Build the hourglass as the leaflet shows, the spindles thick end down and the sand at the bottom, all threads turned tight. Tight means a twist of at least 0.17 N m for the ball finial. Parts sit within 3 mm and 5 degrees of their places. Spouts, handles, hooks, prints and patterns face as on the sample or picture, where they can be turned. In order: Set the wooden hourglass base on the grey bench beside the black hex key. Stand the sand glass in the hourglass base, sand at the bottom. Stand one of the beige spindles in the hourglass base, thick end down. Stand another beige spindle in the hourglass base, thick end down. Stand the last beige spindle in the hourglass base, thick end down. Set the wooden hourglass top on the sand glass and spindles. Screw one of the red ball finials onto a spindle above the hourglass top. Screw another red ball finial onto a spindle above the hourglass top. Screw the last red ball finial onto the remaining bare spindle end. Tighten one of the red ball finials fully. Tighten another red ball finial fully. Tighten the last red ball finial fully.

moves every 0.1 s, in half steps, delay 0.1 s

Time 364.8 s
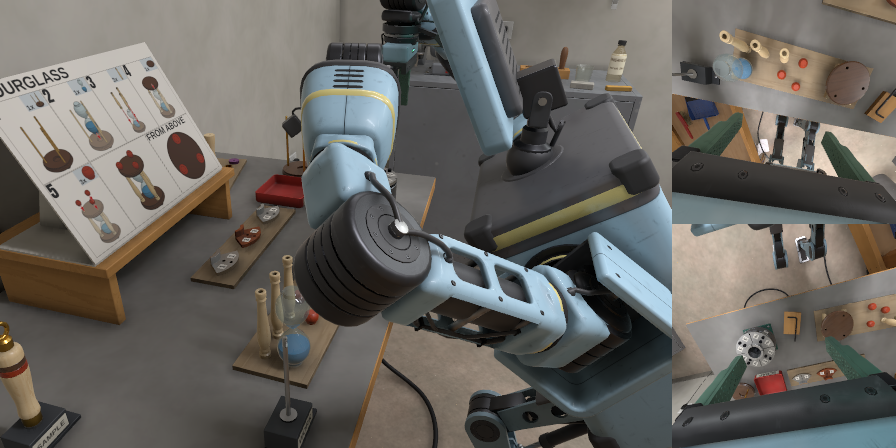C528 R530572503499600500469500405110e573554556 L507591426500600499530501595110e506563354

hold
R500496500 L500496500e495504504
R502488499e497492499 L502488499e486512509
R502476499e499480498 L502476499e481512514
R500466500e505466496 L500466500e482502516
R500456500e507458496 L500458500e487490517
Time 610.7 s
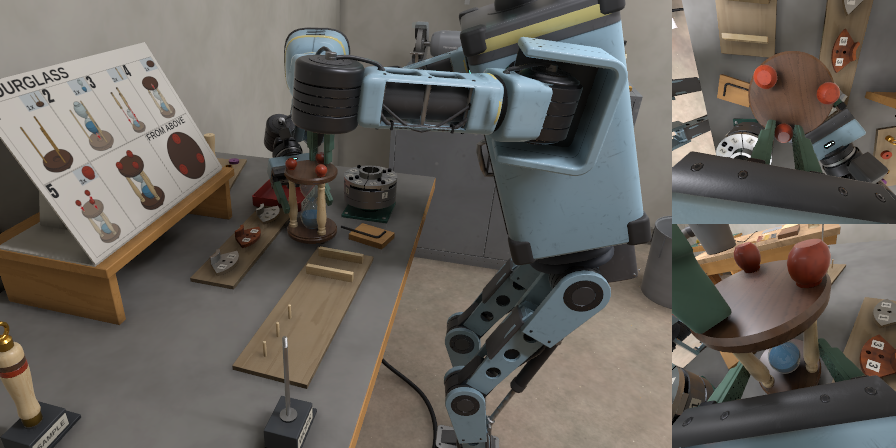C528 R487625505534548419408500461088e530584595 L494601513500600500416500555025e498546436

L500500500500586500490
L502500501500560500490
L501500498500532500500
L501500498
hold
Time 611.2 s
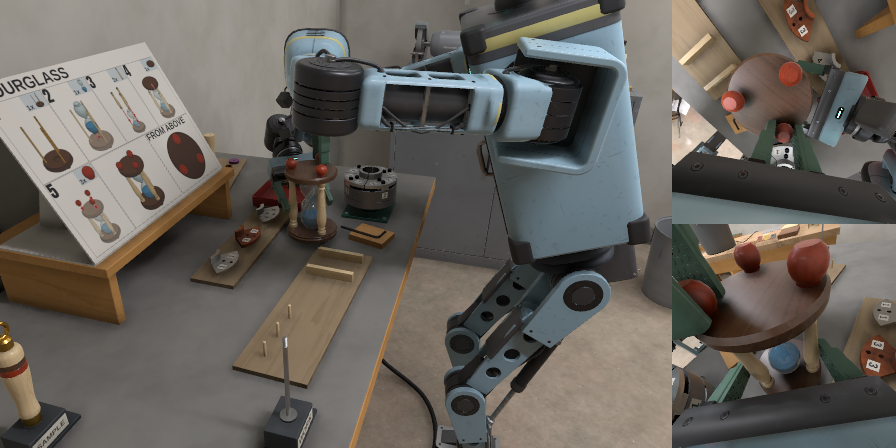C528 R487625505534548419408500461088e530584595 L494601513500600500460500592024e497547436

hold
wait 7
L500500500500512500500
L500500500500522500500
L501500498499518502500
hold
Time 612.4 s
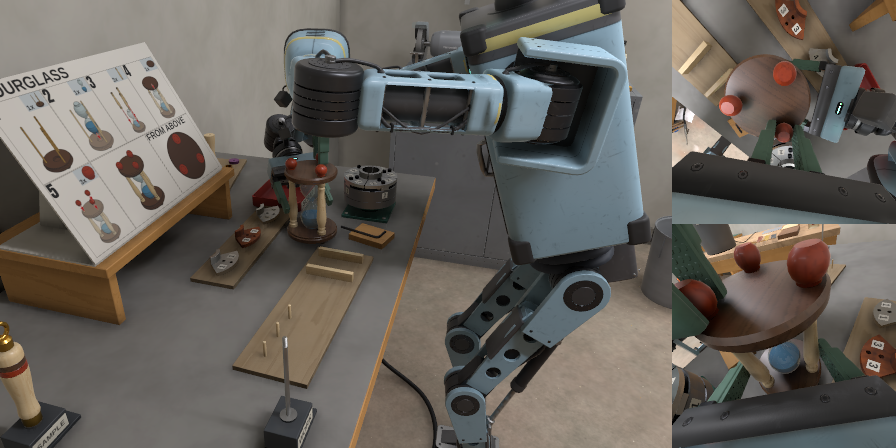C528 R487625505534548419408500461088e530584595 L494601513500600501469500595024e497547436

hold
hold
hold
L500500500498512499500
L500500500498522499500
L501500498500516500500
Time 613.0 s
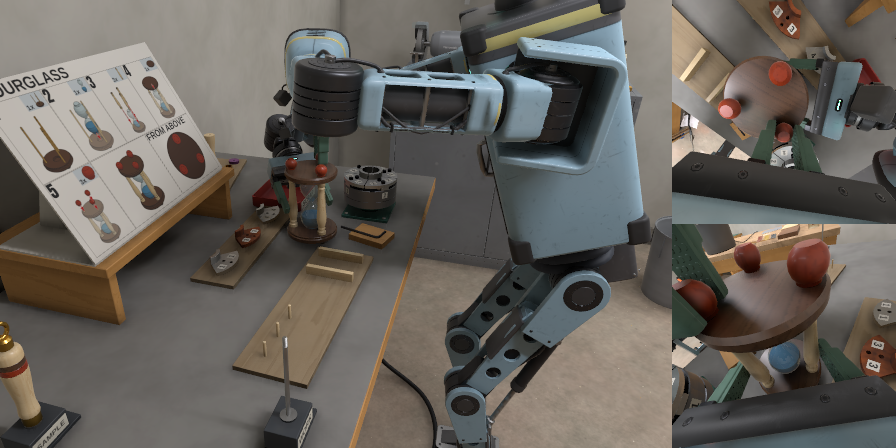C528 R487625505534548419408500461088e530584595 L494601513500600500476500597024e497547436

L501500498500506500500
hold
hold
hold
L500500500500514500500
L500500500500524500500
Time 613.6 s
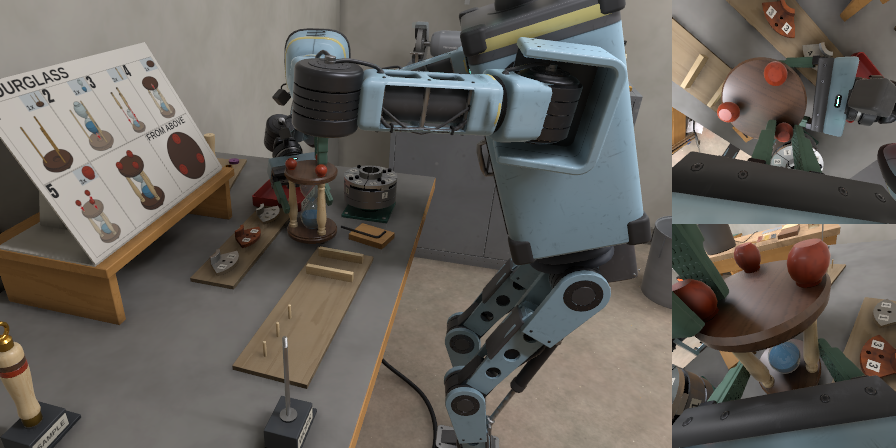C528 R487625505534548419408500461088e530584595 L494601513500600500482500598024e497547436

L498500499500516500500
hold
L501500498500502500500
hold
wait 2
L500500500498512499500
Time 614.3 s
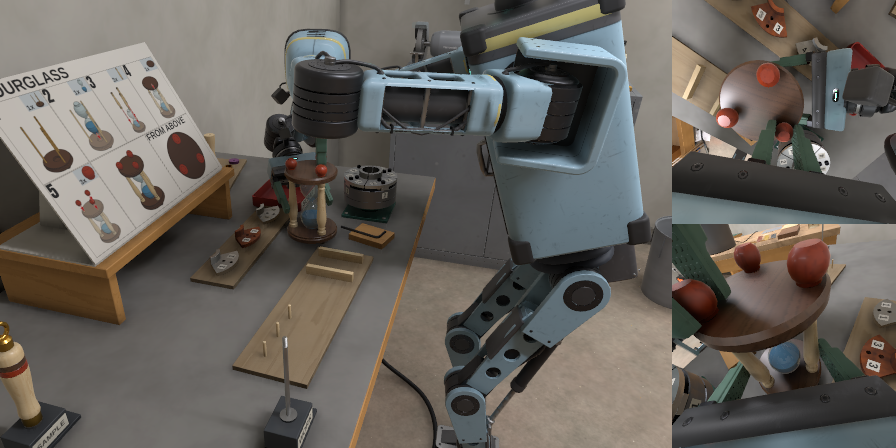C528 R487625505534548419408500461088e530584595 L494601513500600500491500600023e497548436

L500500500498522499500
L500500500500518500500
hold
hold
hold
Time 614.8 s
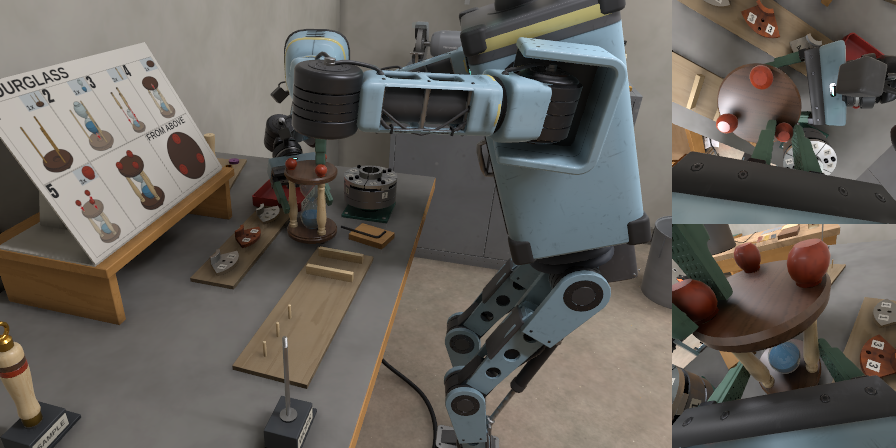C528 R487625505534548419408500461088e530584595 L494601513500600500502500600023e497548436

hold
L501500498500512500500
L501500498500524500500
L498500499500518500500
hold
hold
